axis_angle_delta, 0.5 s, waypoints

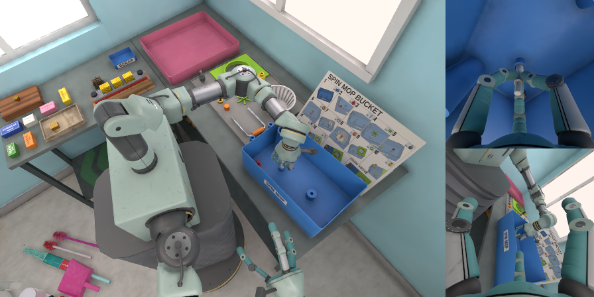R 263 -252 291, -1 100 -7, 93 4 38, 142, tips 0 -82 147, 71 41 147, -71 41 147. L 477 32 75, 1 5 -100, 1 -100 -5, 8, tips 0 10 144, 11 -6 145, -11 -7 145. Base. Camera 161 -353 984, 10 50 -86, 95 -31 -8

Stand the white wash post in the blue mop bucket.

right position: 0.0 0.0 0.0; rotation: -1.00 0.00 0.04 0.1
left position: 0.0 0.1 -2.9; rotation: 0.30 0.94 0.15 0.2; gripper: 5.2; thumb: 0.0 -3.6 -3.0; index: -4.4 2.5 -5.7; middle: 4.5 2.4 -5.6
base: 0.0 0.0 0.0
